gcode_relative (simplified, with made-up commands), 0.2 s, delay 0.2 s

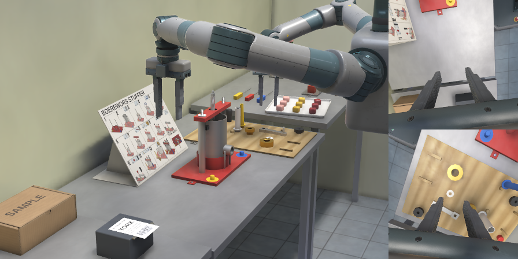R 534 -367 161, 0 0 -100, 97 26 0, 46. L 598 369 315, 0 0 -100, -100 3 0, 57. Camera -260 1982 884, 41 -85 -32, -90 -43 0

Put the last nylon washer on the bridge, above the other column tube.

T1 G91 G1 X-0.6 Y-1.7 Z-30.3
